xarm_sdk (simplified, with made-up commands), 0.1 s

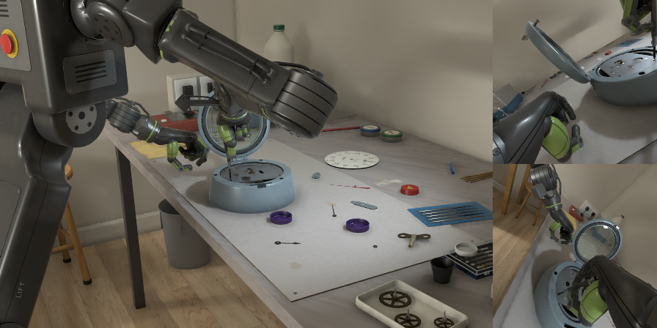R 368 -139 117, 11 2 -99, 69 71 9, 0, tips 17 36 106, 19 53 108, 6 45 63, -10 43 55, -22 42 50. L 449 52 26, 16 -33 -93, -83 46 -31, 3, tips 17 -34 107, 18 -60 107, 6 -43 74, -10 -40 66, -21 -39 59. Base. Camera -620 -997 554, 73 60 -33, 62 -78 -4
right.set_servo_cartesian([367.5, -138.9, 117.5, 174.6, 4.0, 135.4])
right.set_gripper_position(0)
right.move_thumb(17.1, 35.8, 106.1)
right.move_index(18.9, 52.8, 108.5)
right.move_middle(6.2, 45.3, 62.6)
right.move_ring(-10.0, 43.2, 55.2)
right.move_little(-21.9, 41.7, 50.3)
left.set_servo_cartesian([448.9, 52.1, 26.3, -161.8, -11.5, -122.9])
left.set_gripper_position(23)
left.move_thumb(17.4, -33.9, 106.6)
left.move_index(18.3, -59.7, 107.4)
left.move_middle(6.1, -43.4, 74.2)
left.move_ring(-10.0, -40.2, 66.2)
left.move_little(-21.4, -39.3, 59.4)
base.move(0.0, 0.0, 0.0)

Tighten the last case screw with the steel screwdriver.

right.set_servo_cartesian([367.7, -139.3, 117.6, 174.5, 4.5, 110.7])
right.set_gripper_position(3)
right.move_thumb(18.3, 48.7, 98.4)
right.move_index(21.9, 40.6, 100.4)
right.move_middle(6.2, 45.4, 62.7)
right.move_ring(-10.2, 43.5, 55.7)
right.move_little(-21.5, 41.8, 50.5)
left.set_servo_cartesian([449.1, 52.4, 26.3, -161.8, -11.5, -122.9])
left.set_gripper_position(26)
left.move_thumb(17.3, -33.7, 106.7)
left.move_index(18.2, -59.8, 107.5)
left.move_middle(6.0, -43.3, 73.4)
left.move_little(-21.1, -39.3, 59.5)
base.move(0.0, 0.1, 0.0)
